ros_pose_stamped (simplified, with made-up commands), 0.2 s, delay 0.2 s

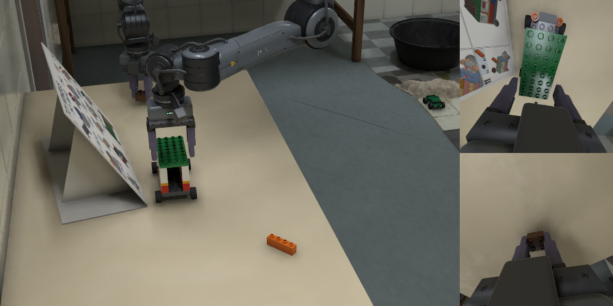R 19 -335 32, 0 0 -100, 32 -95 0, 30. L 361 41 119, 0 0 -100, -67 75 0, 72. Base. Camera 1465 940 925, -72 -49 -50, -55 84 -3
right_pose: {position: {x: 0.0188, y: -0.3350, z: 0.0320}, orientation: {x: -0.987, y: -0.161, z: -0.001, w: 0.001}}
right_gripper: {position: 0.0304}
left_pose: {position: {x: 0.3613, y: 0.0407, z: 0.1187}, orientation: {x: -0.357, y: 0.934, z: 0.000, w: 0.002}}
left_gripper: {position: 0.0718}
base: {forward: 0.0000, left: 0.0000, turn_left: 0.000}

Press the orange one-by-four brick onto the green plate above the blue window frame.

right_pose: {position: {x: 0.0557, y: -0.2954, z: 0.0743}, orientation: {x: -0.995, y: -0.102, z: -0.001, w: 0.001}}
right_gripper: {position: 0.0184}
left_pose: {position: {x: 0.3711, y: 0.1009, z: 0.1280}, orientation: {x: -0.425, y: 0.905, z: -0.001, w: 0.001}}
